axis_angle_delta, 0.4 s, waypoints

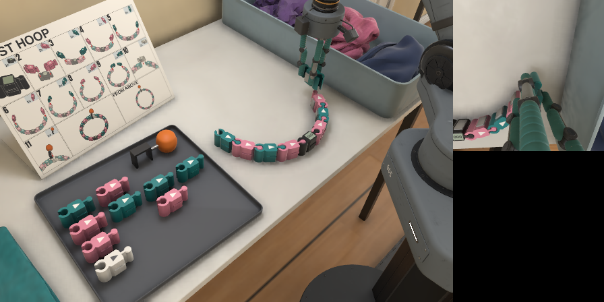R 210 -471 81, 0 1 -100, -7 -100 -1, 37. Base. Camera 493 463 766, -4 -68 -73, -100 3 3

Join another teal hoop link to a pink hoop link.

position: 0.0 -0.2 -0.8; rotation: -0.71 0.02 0.71 0.7; gripper: 2.6
base: 0.0 0.0 0.0
